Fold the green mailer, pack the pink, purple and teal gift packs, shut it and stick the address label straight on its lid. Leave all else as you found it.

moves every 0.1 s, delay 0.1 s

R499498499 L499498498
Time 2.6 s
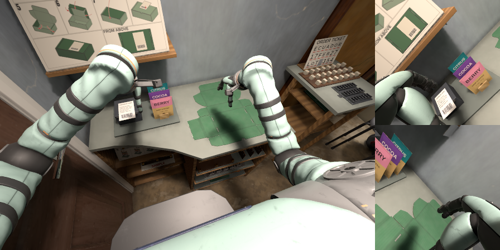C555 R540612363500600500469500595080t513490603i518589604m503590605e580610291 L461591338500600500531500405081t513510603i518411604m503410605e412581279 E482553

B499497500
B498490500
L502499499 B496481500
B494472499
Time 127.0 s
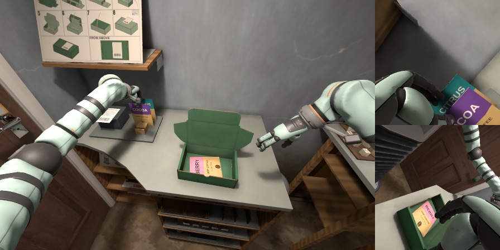C542 R564592326498598520401500487060t513503604i517576605m504575605e619573262 L440601402497596526487526404026t513480605i518442606m503441606e411575300 E508534

L500523498
L500517498
L500509498
hold
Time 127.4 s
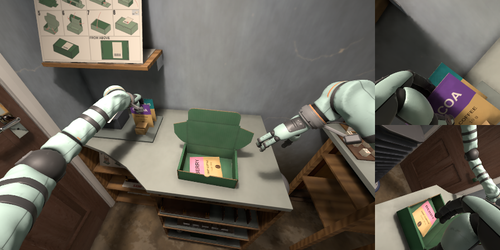C542 R564592326498598520401500487060t513503604i517576605m504575605e619573262 L441610402497596526488526404026t513480605i518442606m503441606e412579299 E508534

hold
Lt500497500i500504500m500503500
Lt500495500i500506500m500506500
Lt500495500i500506500
Lt499495500i500506500m500506500
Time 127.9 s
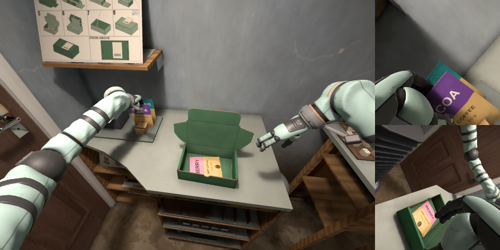C542 R564592326498598521401500487060t513503604i517576605m504575605e619573262 L440611402497596526488526404021t513478605i518445606m503444606e412580299 E508534

Lt499495500i500506500m500506500
Lt500495500i500505500m500506500
Lt500495500
Lt500496499i500504499m501502499
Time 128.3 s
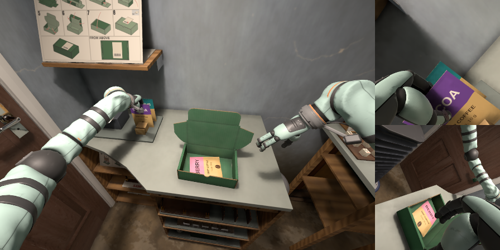C542 R564592326498598520401500487060t513503604i517576605m504575605e619573262 L440611402497596526488526404008t513472605i518451606m503451606e412580299 E508534

Lt500495499i500505499m501502499
Lm500502499
hold
Lt500497499i500503499m500502500
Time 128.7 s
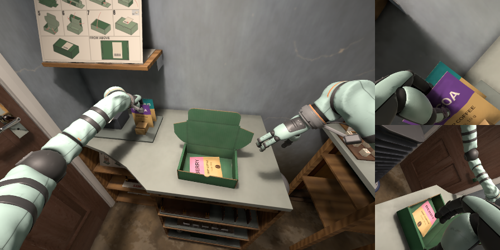C542 R564592326498598520401500487060t513503604i517576605m504575605e619573262 L440611402497596526488526404001t513468604i518456605m504454605e412580299 E508534

Lt500498499i500502499
Lm500501500
L500492499500502500500t500499500i500501500
L500483498501506500500
L500471496502511499500
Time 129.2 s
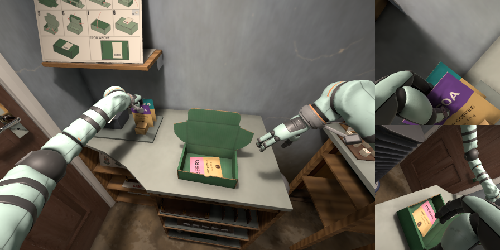C542 R564592326498598520401500487060t513503604i517576605m504575605e619573262 L440610402497596526487526404000t513468604i518456605m503455605e412579299 E508534

L502463493502515499500
L509469480502518499500
L516480466502520498500
L521489456502522498500
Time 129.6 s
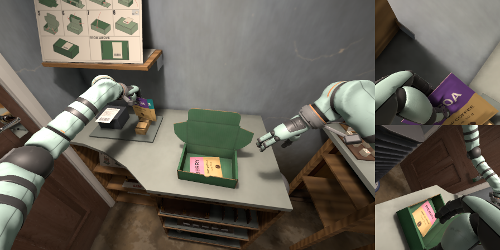C542 R564592326497598520401500487060t513503604i517576605m504575605e619573262 L443597398504596529467529410000t513469605i518456605m503455605e405575297 E508534

L525495450502523498500
L526498447502522498500
L527498446502522498500
L528498446501523498500
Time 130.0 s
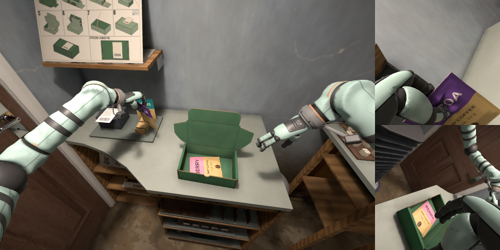C542 R564592326497598520401500487060t513503604i517576605m504575605e619573262 L453594378515594530441533427001t513469605i518456605m503455605e394578288 E508534

L528497449501524497500
L530498455501526497500
L534499464501528497500
L539499473500530497500
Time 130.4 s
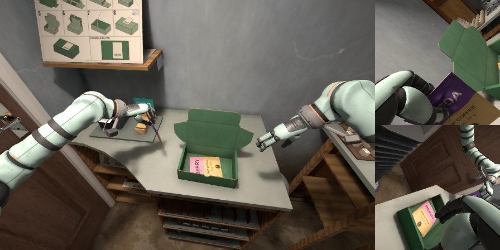C542 R564592326498598521401500487060t513503604i517576605m504575605e619573263 L467593356528593525420537454001t513469605i518456605m503455605e389580282 E508534

L543499481499532496500
L545500484500531496500
L546501485500528495500
L548505486500520495500
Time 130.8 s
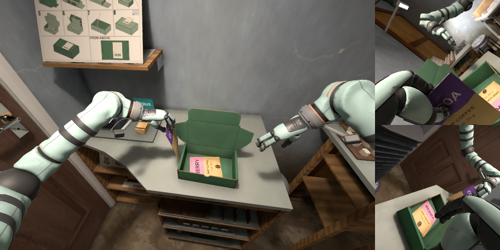C542 R564592326498598520401500487060t513503604i517576605m504575605e619573262 L485594346541591509409542495001t513469605i518456606m503455605e401584290 E508534

L550509488500511495500
L541509491500504495500
L529507493500501496500
L515503496
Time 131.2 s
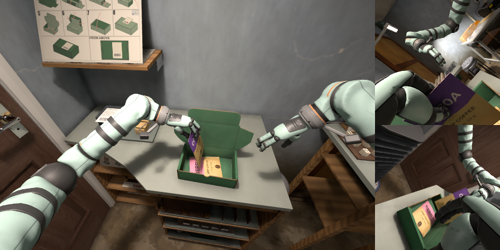C542 R564592326498598520401500487060t513503604i517576605m504575605e619573262 L506597341549587500413548513001t513469605i518456606m503455605e417589296 E508534

L504500498
L500499499
hold
hold
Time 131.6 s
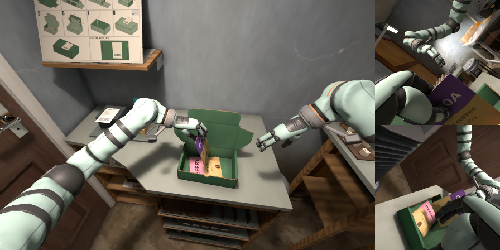C542 R564592326498598521401500487060t513503604i517576605m504575605e619573262 L510599340550587500414550513001t513469605i518456606m503455605e420591296 E508534

hold
hold
L498499499
hold
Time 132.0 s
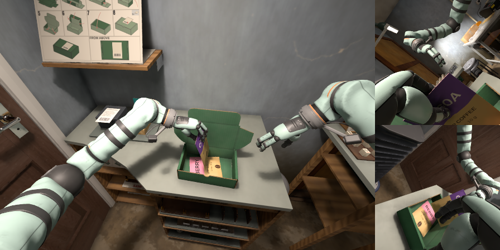C542 R564592326497598520401500487060t513503604i517576605m504575605e619573262 L510599341550587500414550513001t513469605i518456606m503455605e420591296 E508534

hold
hold
hold
L508502497
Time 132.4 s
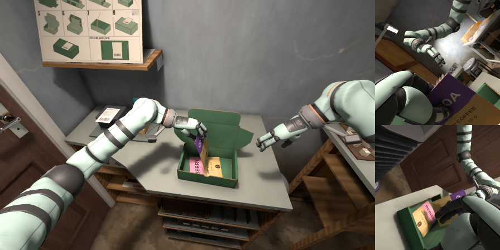C542 R564592326497598521401500487060t513503604i517576605m504575605e619573262 L510599341550587500414550513001t513469605i518456606m503455605e420591296 E508534

L519507495
L532513493
L540518491500500500500
L532522492
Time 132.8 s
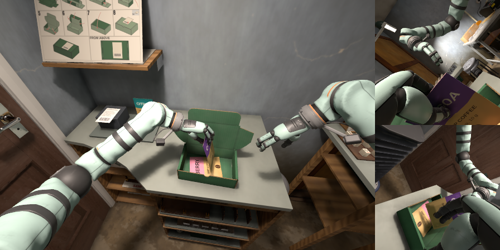C542 R564592326498598521401500487060t513503604i517576605m504575605e619573262 L519603339550587499414550513001t513469605i518456606m503455605e426593297 E508534

L517524495500500501500
L492527500501500504500
L471529504501500506500
L465533505501500506500
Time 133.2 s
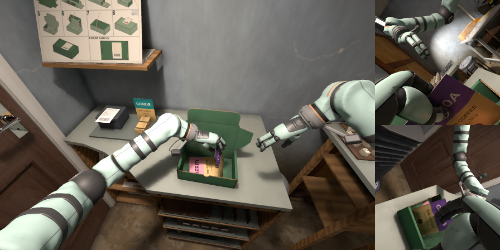C542 R564592326497598521401500487060t513503604i517576605m504575605e618573262 L525614338547588499413547513000t513469605i518456606m503455605e431598295 E508534

L469536505501500506500
L478530503501500505500
L487521501501500504500
L494511500t500502500i500497501m500496501
